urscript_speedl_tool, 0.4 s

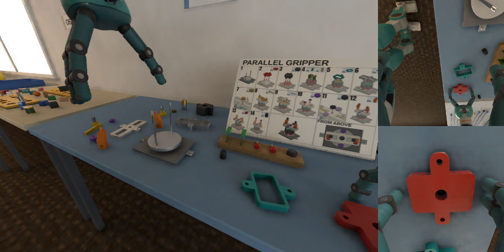R 311 240 126, 2 100 0, -38 1 -93, 104, tips 0 -61 146, 12 60 147, -12 60 147. L -103 34 239, 26 95 -15, 56 -3 83, 126, tips 0 75 145, 12 -74 147, -12 -74 147. Base. Head 30 26. Camera 259, 0 44 90, 100 0 0

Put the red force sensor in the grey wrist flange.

speedl(in_tool([0.000, 0.000, 0.000, 0.00, 0.00, 0.00]), a=5) # right
rq_move(98) # right
set_thumb([0.000, 0.036, 0.001]) # right
set_index([0.000, -0.029, 0.001]) # right
set_middle([0.000, -0.029, 0.001]) # right
speedl(in_tool([0.000, 0.000, 0.000, 0.00, 0.00, 0.00]), a=5) # left
rq_move(0) # left
set_thumb([0.000, 0.000, 0.000]) # left
set_index([0.000, 0.000, 0.000]) # left
set_middle([0.000, 0.000, 0.000]) # left
set_base([0.000, 0.000, 0.000])
set_head([0.00, 0.00])
